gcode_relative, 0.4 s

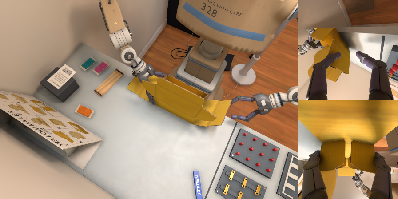R 385 -105 33, -2 72 -69, -100 -3 0, 126, tips 0 -78 144, 0 74 146. L 338 220 79, 44 -67 -59, 37 74 -56, 39, tips 0 29 146, 0 -27 146. Base. Camera 784 57 873, -35 -20 -91, -51 86 1

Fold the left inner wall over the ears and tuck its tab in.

T1 G91 G1 X0.0 Y0.0 Z0.0 A0.0 B0.0 C0.0 S120.2
T2 G91 G1 X10.7 Y-44.1 Z22.7 A-2.5 B11.8 C-1.5 S40.9
T2 M100 (index) 0.0 -1.8 0.3
